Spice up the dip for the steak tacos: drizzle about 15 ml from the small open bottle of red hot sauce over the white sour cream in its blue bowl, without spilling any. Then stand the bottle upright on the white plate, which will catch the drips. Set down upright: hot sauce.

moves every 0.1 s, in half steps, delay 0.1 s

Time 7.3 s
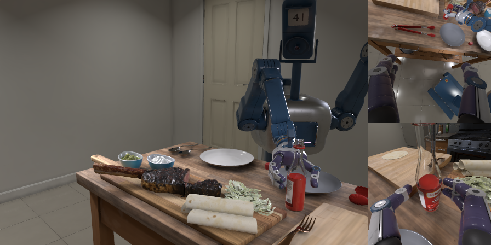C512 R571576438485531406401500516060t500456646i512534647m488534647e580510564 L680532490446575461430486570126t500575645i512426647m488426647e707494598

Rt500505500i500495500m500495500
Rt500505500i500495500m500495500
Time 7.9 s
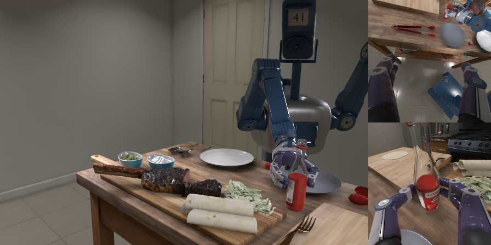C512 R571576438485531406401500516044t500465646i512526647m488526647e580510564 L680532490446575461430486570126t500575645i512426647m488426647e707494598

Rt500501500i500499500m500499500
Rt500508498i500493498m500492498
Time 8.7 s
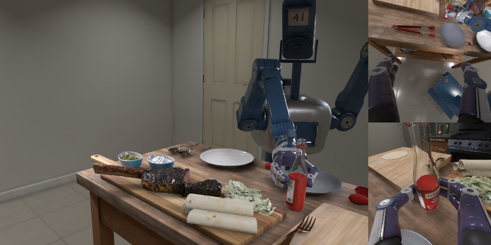C512 R571576438485531406401500516038t500469645i512524646m488525646e580510564 L680532490446575461430486570126t500575645i512426647m488426647e707494598

hold
hold
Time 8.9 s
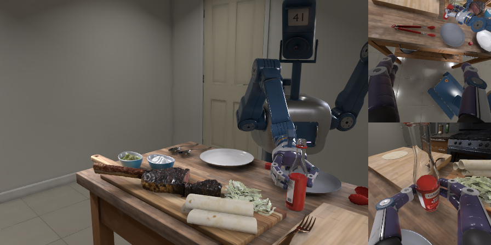C512 R571576438485531406401500516038t500469645i512524646m488525646e580510564 L680532490446575461430486570126t500575645i512426647m488426647e707494598

hold
hold
hold
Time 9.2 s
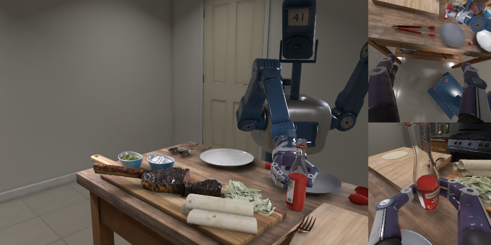C512 R571576438485531406401500516038t500469645i512524646m488525646e580510564 L680532490446575461430486570126t500575645i512426647m488426647e707494598

hold
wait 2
R499488506
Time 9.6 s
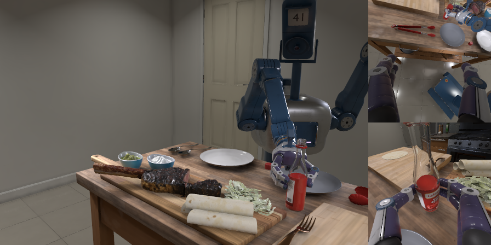C512 R571576438485531406401500516038t500469645i512524646m488525646e580510564 L680532490446575461430486570126t500575645i512426647m488426647e707494598

R494476509500502498500
R484462519500508498500
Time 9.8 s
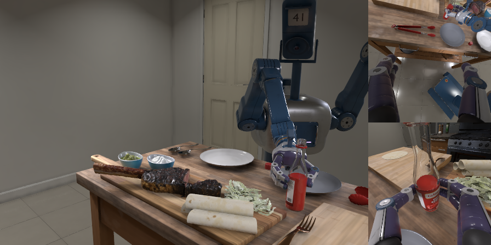C512 R571576438485531406401500516038t500469645i512524646m488525646e580510564 L680532490446575461430486570126t500575645i512426647m488426647e707494598

R474456532500514498500
R463458544500522498500
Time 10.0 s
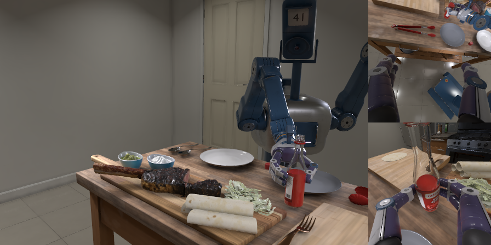C512 R569572440482532407402501519038t500469645i512524646m488525646e580507568 L680532489446575461430486570126t500575645i512426647m488426647e707494598

R451466554502528498500
R440474562506532499500
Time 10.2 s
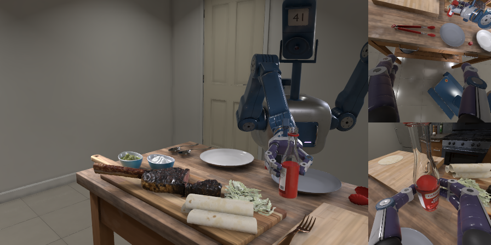C512 R566569443477532408403502524038t500469645i512524646m488525646e580505570 L680532490446575461430486570126t500575645i512426647m488426647e707494598

R435480565508536499500
R430486571510538500500
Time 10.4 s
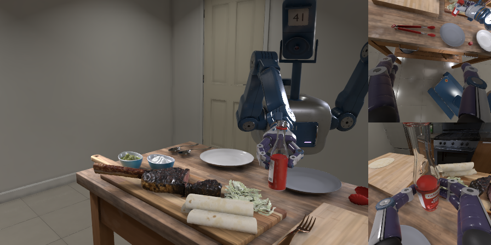C512 R560566448468534411406501535038t500469645i512524646m488525646e580502574 L680532490446575461430486570126t500575645i512426647m488426647e707494598

R427490574512538500500
R423492577516538501500
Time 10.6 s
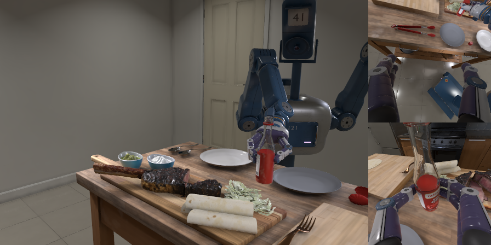C512 R553565455457536417411501546038t500469645i512524646m488525646e579500577 L680532490446575461430486570126t500575645i512426647m488426647e707494598

R423492575516538501500
R423494575518536503500
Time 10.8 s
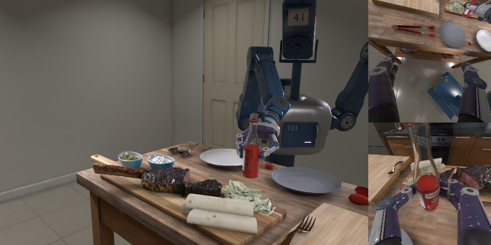C512 R543564464445542428420497559038t500469645i512524646m488525646e576498582 L680532490446575461430486570126t500575645i512426647m488426647e707494598

R424496573521536506500
R426498572523534506500
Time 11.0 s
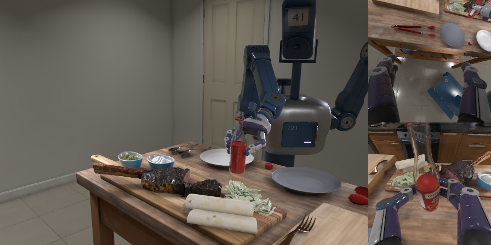C512 R537564470438544435425494566038t500469645i512524646m488525646e574497584 L680532490446575461430486570126t500575645i512426647m488426647e707494598

R424498573525534507500
R426498570525532509500
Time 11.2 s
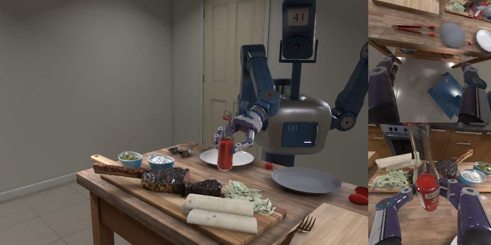C512 R529564477431548446434487574038t500469645i512524646m488525646e570497585 L680532490446575461430486570126t500575645i512426647m488426647e707494598

R426498570526532511500
R429500568528530511500
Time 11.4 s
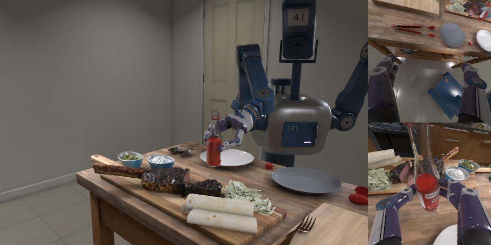C512 R522564484424550458442479579038t500469645i512524646m488525646e566497586 L680532490446575461430486570126t500575645i512426647m488426647e707494598

R431502567530528512500
R434502563530524512500
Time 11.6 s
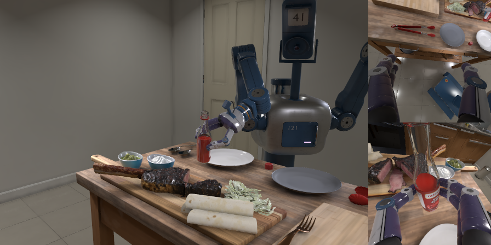C512 R515564491419551471451469581038t500469645i512524646m488525646e561497586 L680532490446575461430486570126t500575645i512426647m488426647e707494598

R436502561532522512500
R441504556534520512500
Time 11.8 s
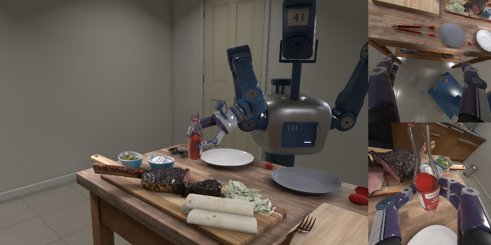C512 R506565499415550486461456581038t500469645i512524646m488524646e554500585 L680532490446575461430486570126t500575645i512426647m488426647e707494598

R444504553536518513500
R449504548537516511500
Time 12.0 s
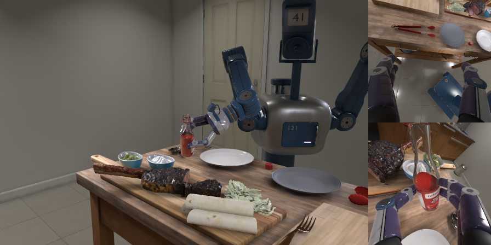C512 R501566504412548497467445577038t500469645i512524646m488524646e550502583 L680532490446575461430486570126t500575645i512426647m488426647e707494598

R453506546537514511500
R460508541537510509500
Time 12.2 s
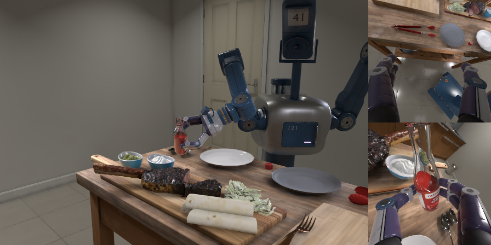C512 R497566508411546505472437572038t500469645i512524646m488524646e548503582 L680532490446575461430486570126t500575645i512426647m488426647e707494598

R463508536539508509500
R470508531539506507500
